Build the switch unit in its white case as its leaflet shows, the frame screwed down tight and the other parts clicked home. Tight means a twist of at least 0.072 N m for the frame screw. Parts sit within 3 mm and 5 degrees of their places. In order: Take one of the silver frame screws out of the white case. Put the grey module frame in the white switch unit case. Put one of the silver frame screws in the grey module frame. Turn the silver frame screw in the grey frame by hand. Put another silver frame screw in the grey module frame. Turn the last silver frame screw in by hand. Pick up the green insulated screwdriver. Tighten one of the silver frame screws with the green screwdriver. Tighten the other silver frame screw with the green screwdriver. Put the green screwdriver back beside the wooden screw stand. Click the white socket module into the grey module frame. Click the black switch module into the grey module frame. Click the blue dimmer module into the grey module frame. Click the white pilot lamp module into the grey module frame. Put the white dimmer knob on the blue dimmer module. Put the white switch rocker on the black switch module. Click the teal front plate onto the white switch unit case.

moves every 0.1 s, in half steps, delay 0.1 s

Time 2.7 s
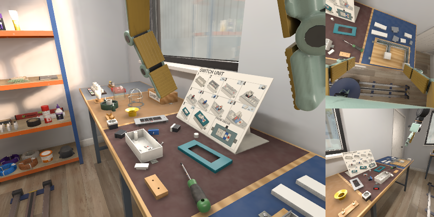C520 R512515299538593502551481416176e409343298

hold
B500503500
B500512500
B500523500
B500534500
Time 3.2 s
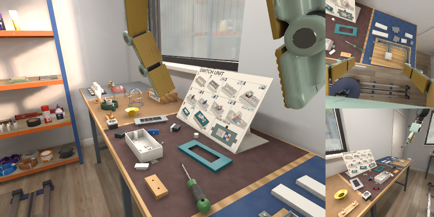C520 R511515301537593502551482416176e408343299

B500544500
B501552500
B501557501
B500560501
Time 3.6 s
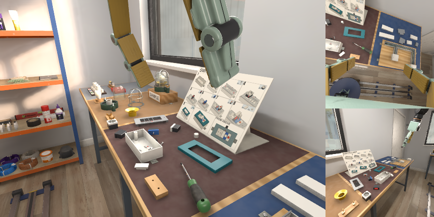C520 R502515319537593502551481416176e399343315

B500561500
B501559500
B501555500
B500549500
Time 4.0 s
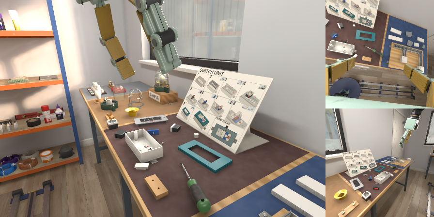C520 R489515343538593502551481416176e387343339

B500541500
B500532500
B500521500
B500509500
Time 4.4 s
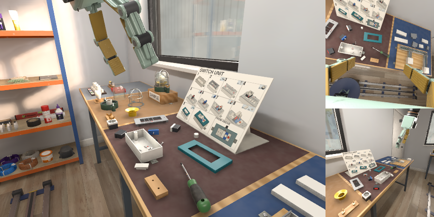C520 R480515357538593502551481416176e377343355

hold
hold
hold
hold
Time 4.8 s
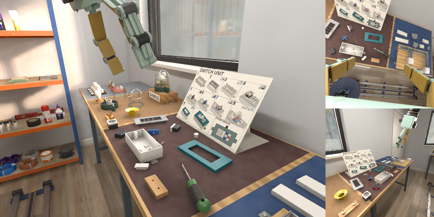C520 R480515358538593502551481416176e376343357

hold
R500502500
R500510500e500510500
R500524500e498526499
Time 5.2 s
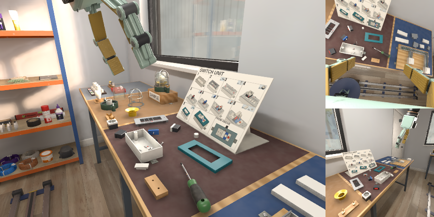C520 R480516358538593502551481416176e377343357

R500538500e500538500
R500548500e506544501
R500550500e509544500
R500546500e504542500
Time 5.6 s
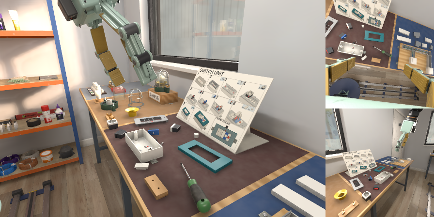C520 R480525358537593502551481416176e377351357

R500540500e500540500
R500538500e497540501
R500542500e500542500
R500542500e500542500
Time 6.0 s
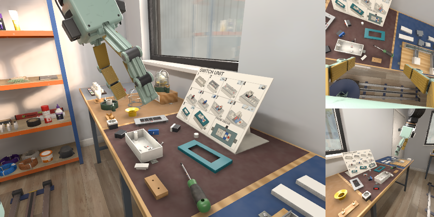C520 R480534358538593502551481416176e378360357

R500540500e498542499
R500540500e497540501
R498542499e500542500
R500538500e496540500
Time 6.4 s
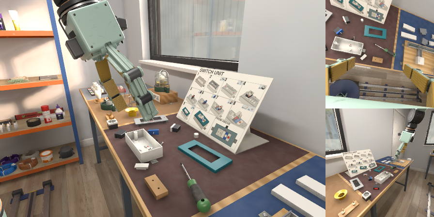C520 R480543358538593502551481416176e378369357

R500526500e487536500
hold
hold
hold
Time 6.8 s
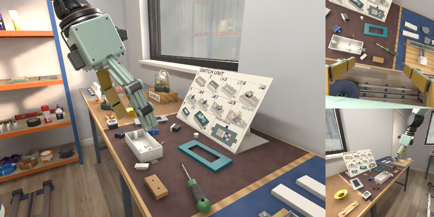C520 R480548358538593502551481416176e376376357

hold
hold
R499506506497490501460
R499510515492478503460
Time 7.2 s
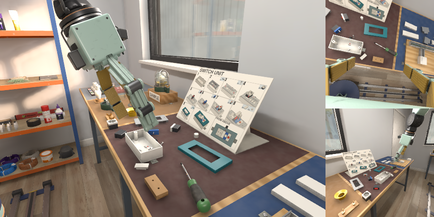C520 R480548358537593502552481417176e376376357

R499518530484462506460
R498522543479448508460
R499526550478438510460
R496526551480434510460
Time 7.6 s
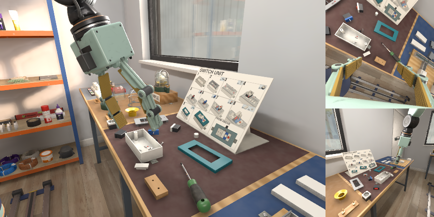C520 R480552365533595501576474441130e381377359

R495528553480432510460
R497528554482432509460
R497528554484432510460
R495528553486432511460
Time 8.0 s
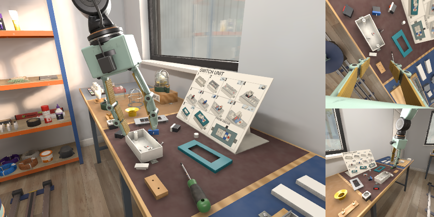C520 R479558377525597501597475491073e388380365

R496528556487432509460
R497530554489432510500
R497532554490432511500
R498530552491432509500
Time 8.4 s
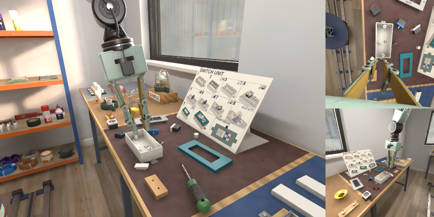C520 R478564388516599500589485543025e396384372

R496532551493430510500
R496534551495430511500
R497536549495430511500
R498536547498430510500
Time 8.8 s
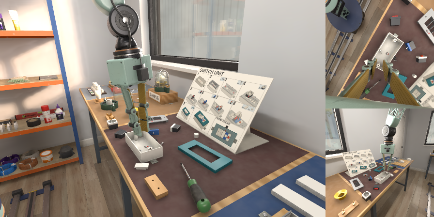C520 R477571400508600500555496584025e405389379

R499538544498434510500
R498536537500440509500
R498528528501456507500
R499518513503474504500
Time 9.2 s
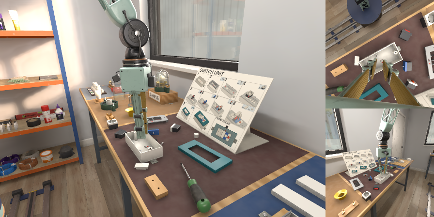C520 R477579409501600499510501599025e413396387

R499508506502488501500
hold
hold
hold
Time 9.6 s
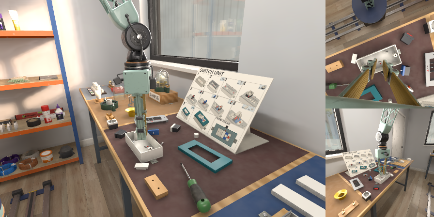C520 R477581410500600500502500600026e416397388

hold
R494500504500490500500
R485500508500478500500
R471500515500458500500
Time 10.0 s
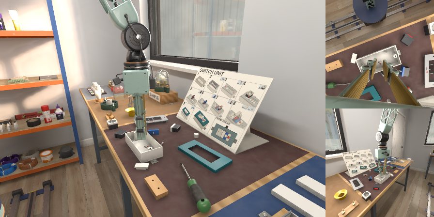C520 R476581410500600500497500600025e416397388

R460502519500444500500
R463504518500444500500
R472506513502454501500
R483514508501474503500
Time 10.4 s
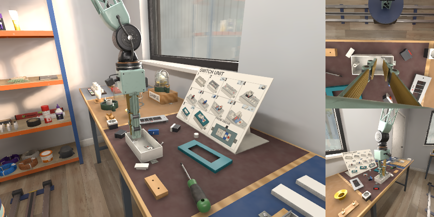C520 R468581414501600500459501591025e412395391

R494522504501490503500
R499534502
R499538497
R501530498
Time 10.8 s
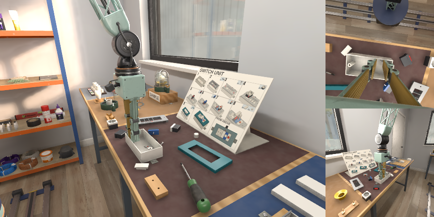C520 R467587415500600500452500588025e415398393

R500520500
R503510499
R508508497
R516506494
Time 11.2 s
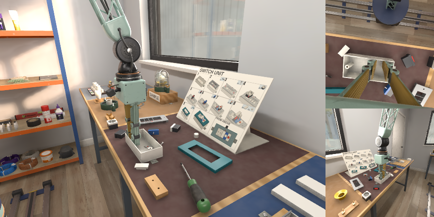C520 R467590415500600501452499588025e418400394

R523506493
R526506492
R526508492
R519506493
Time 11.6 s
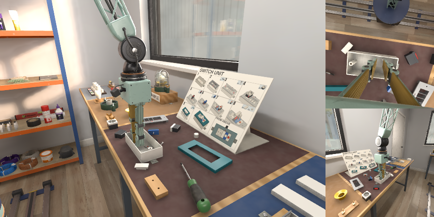C520 R472590413499600501452499588025e420401392

R511498496
R503482499
R500466500499498497500
R499458502499488497500
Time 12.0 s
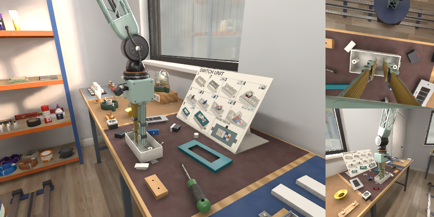C520 R474588413499600501452499588025e420401391

R497462505498474499491
R491474509500454500500
R490486513500438500500
R487494514500430500500
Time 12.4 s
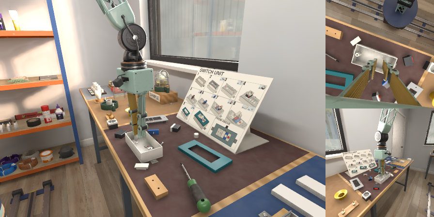C520 R473581414500600501431500572019e414397390

R486500516499430502500
R487502514499432502500
R490502511500436500500
R492502507500452500500
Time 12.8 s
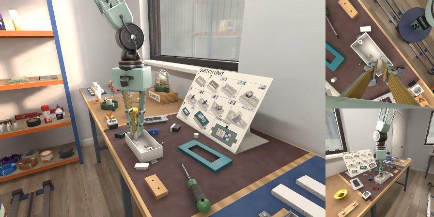C520 R470580417500600500404500527016e412396392

R496502505500470500500
R498502504502486501500
R499500502502496501500
R500500500
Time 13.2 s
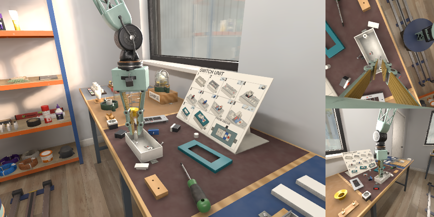C520 R469581418500600500400500507016e412396393

hold
hold
hold
R500502500500506500500
R501502498500512500500
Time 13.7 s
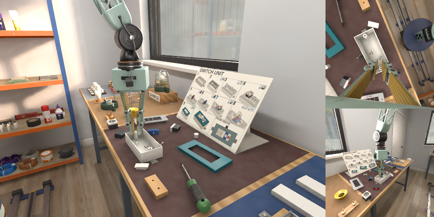C520 R469581418500600500400500508016e412396393

R499504497500520500500
R500510496500528500500
R502522496500524500500
R501534498500516500500
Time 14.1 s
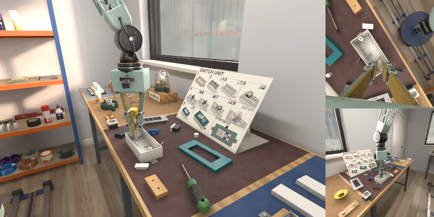C520 R469583417500600500403500524016e413397393

R498540499500510500500
R498540499
R500528500
R500512500
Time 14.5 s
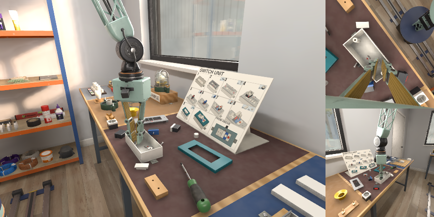C520 R469591417499600500405499530016e419401395

hold
hold
R500500500
R500500500498500499484
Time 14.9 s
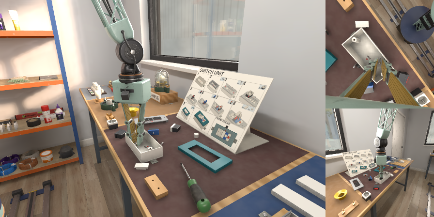C520 R469592417500600500405500530016e420402396

hold
R500500500500500500500
hold
hold
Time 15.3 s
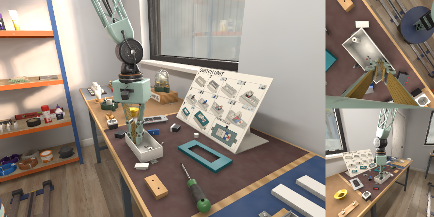C520 R469592417500600500404500530008e420402396

hold
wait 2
R500492500
R500482500
R499466502
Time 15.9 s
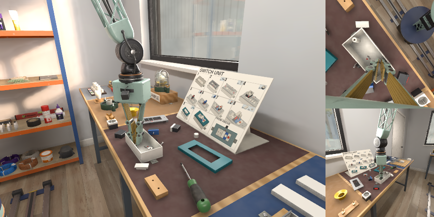C520 R469591417500600500405500530007e419402396

R500454504
R498450523
R496460547
R491488575
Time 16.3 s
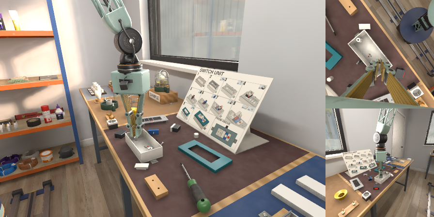C520 R469582419501600500405500530007e413397394

R490518592
R491544589
R494550570
R495546544
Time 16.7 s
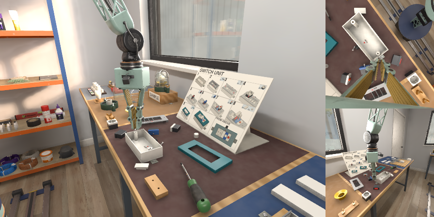C520 R467584437500600498405500530007e412400406

R498536523
R498522508
R499512502503500499510
R500504500502500501508
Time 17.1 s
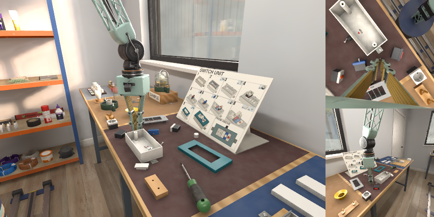C520 R466592443500600499405500530007e416405412

hold
hold
hold
hold
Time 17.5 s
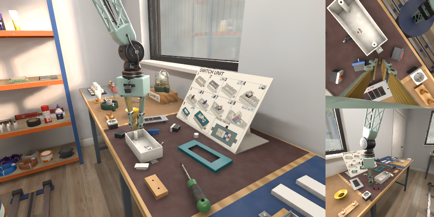C520 R466593443500600500405500530016e417406412

hold
hold
hold
R499490502500496500500
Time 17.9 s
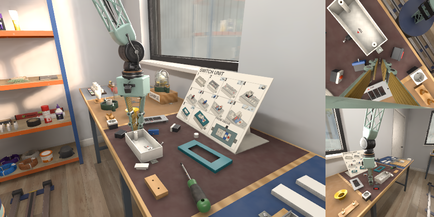C520 R466593443500600500405500530016e417406412

R500476504501490498500
R505454513501476498500
R510440522500458500540
R515438534497442501540
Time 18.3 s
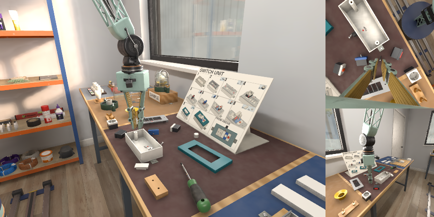C520 R467585445501600501401500516016e413403410

R517448539497432501540
R518462542500426500540
R516472541502426501540
R517484543502426501540
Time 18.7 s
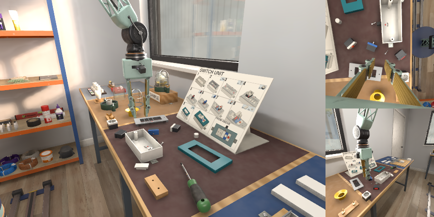C520 R470575453500600500406500465047e408400411

R517490543500428500540
R518494542501428498527
R519496540503428499500
R517504539502428501500
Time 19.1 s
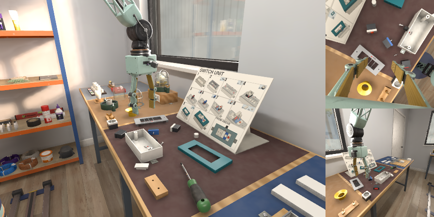C520 R474573463500600500439500421096e409402415

R516510541500426500500
R516520541501426498500
R516530536503430499500
R514540531503438499500
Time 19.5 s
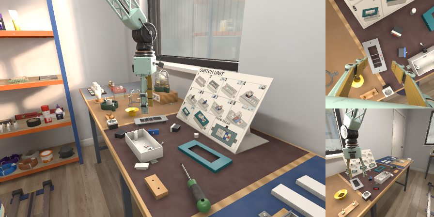C520 R478576471500600499491499400096e412406421

R510542525503446499500
R508534517503464499500
R503522508503482499500
R501510503
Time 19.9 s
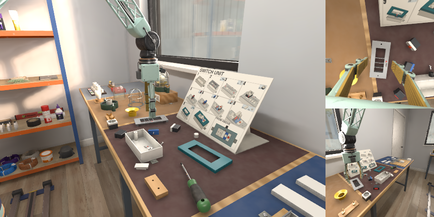C520 R480584476499600499526500403096e417413426

R500502500501498498500
R500500500501500498500
hold
hold
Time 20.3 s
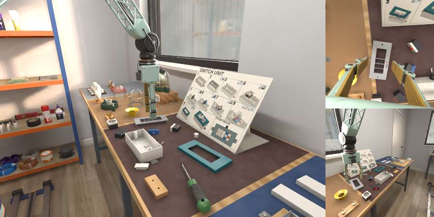C520 R480584476500600500527500404096e417413427

hold
R500506500
R498514499
R498526499
R500530500
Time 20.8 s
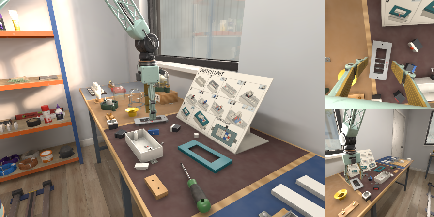C520 R480586476500600500527500404096e417414427

R500524500
R500512500
R500502500
hold
